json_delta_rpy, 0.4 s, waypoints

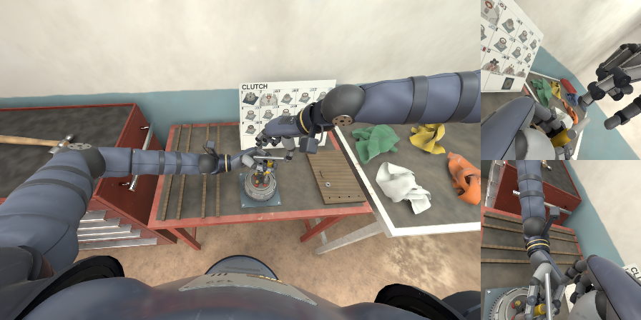R 439 -63 1075, 0 -1 -100, 48 88 -1, 47, tips 15 4 124, 15 89 124, 6 44 74, -10 41 66, -22 39 60. L 436 -69 1002, -48 -88 0, -88 48 0, 5, tips 15 -37 125, 21 -57 125, 4 -57 125, -9 -31 82, -21 -39 60. Base. Camera 123 6 1471, 58 5 -82, 8 -100 0

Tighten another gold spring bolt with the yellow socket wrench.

{"right": {"position": {"x": 1.1, "y": 0.1, "z": -0.1}, "rotation": {"roll": 0.3, "pitch": -0.1, "yaw": 33.5}, "grip": 0.50, "thumb": {"thumb_x": -1.0, "thumb_y": 0.4, "thumb_z": 0.0}, "index": {"index_x": 0.0, "index_y": 0.2, "index_z": 0.0}, "middle": {"middle_x": -0.1, "middle_y": -0.3, "middle_z": 0.7}, "ring": {"ring_x": -0.1, "ring_y": 0.1, "ring_z": -0.8}, "little": {"little_x": 0.1, "little_y": 0.0, "little_z": -0.2}}, "left": {"position": {"x": -0.1, "y": -0.5, "z": 1.0}, "thumb": {"thumb_x": -0.1, "thumb_y": 0.5, "thumb_z": 0.4}, "index": {"index_x": 0.0, "index_y": 0.1, "index_z": 0.0}, "middle": {"middle_x": -0.4, "middle_y": 0.2, "middle_z": -0.2}, "ring": {"ring_x": 0.0, "ring_y": -0.1, "ring_z": 0.0}, "little": {"little_x": 0.4, "little_y": 0.1, "little_z": -0.7}}, "base": {"forward": 0.6, "left": 0.0, "turn_left": 0.0}}
